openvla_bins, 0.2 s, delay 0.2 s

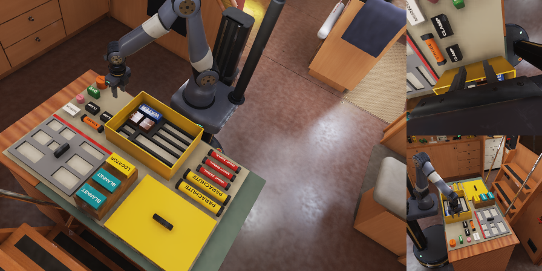R -376 -194 1313, -19 55 81, 51 -65 56, 40. Base. Camera 1191, 19 -55 -81

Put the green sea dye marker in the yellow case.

98 112 137 128 129 129 92 128 128 128
